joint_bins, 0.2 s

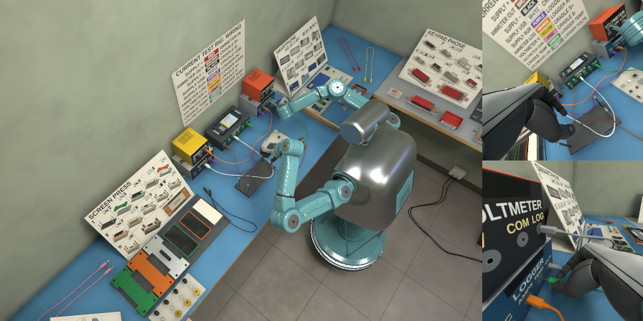R joints 126 0 -112 70 -114 100 -8, 719 -94 44, 63 -2 -78, -4 -100 -1, 1, tips 15 35 125, 16 56 126, 7 45 63. L joints 153 72 -83 123 -83 99 -125, 470 309 224, 0 -3 -100, -100 -7 0, 11, tips 15 -28 124, 15 -65 126, 6 -43 74. Torso joints 89. Base. Camera 55 1002 1474, 34 -41 -85, -77 -63 -1

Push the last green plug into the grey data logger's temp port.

127 127 128 124 127 126 126 0 128 128 128 128 128 128 128 128 128 128 128 128 128 128 128 128 29 128 128 128 128 128 128 128 128 128 128 128 128 128
